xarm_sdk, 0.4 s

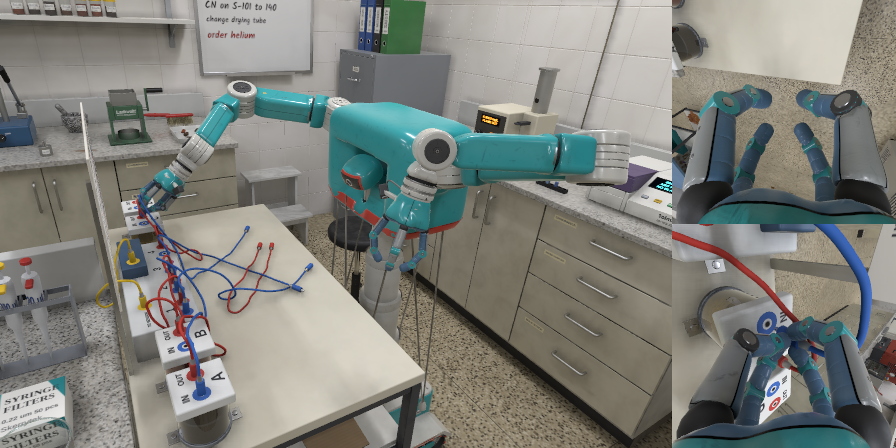R 670 -213 141, 71 1 -71, 50 -72 49, 3, tips 0 -1 119, 13 0 121, 0 15 121, -6 0 121. L 325 441 244, 30 1 -95, -67 -70 -22, 34, tips 0 24 123, 23 0 123, 0 -24 123, -23 0 123. Base. Camera 760 979 649, -45 -78 -44, -87 49 4
right.set_servo_cartesian([669.8, -212.8, 140.6, 145.6, -30.8, 54.1])
right.set_gripper_position(19)
right.move_thumb(0.0, -1.2, 118.6)
right.move_index(13.2, 0.0, 120.7)
right.move_middle(0.0, 15.0, 120.7)
right.move_ring(-6.1, 0.0, 121.3)
left.set_servo_cartesian([324.9, 440.6, 243.8, -166.9, -12.1, -46.6])
left.set_gripper_position(230)
left.move_thumb(0.0, 23.9, 123.3)
left.move_index(23.4, 0.0, 122.8)
left.move_middle(0.0, -23.6, 122.7)
left.move_ring(-23.2, 0.0, 123.1)
base.move(0.0, 0.0, 0.0)

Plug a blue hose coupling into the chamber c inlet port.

right.set_servo_cartesian([670.2, -213.5, 127.3, 147.4, -31.0, 52.2])
right.set_gripper_position(0)
right.move_thumb(0.0, 17.1, 103.4)
right.move_index(-16.8, 0.0, 95.7)
right.move_middle(0.0, -16.2, 96.6)
right.move_ring(27.0, 0.0, 90.1)
left.set_servo_cartesian([324.8, 440.5, 243.8, -166.9, -12.1, -46.6])
left.set_gripper_position(232)
left.move_index(23.3, 0.0, 122.8)
left.move_middle(0.0, -23.9, 122.9)
left.move_ring(-23.6, 0.0, 123.2)
base.move(0.1, 0.0, 0.0)
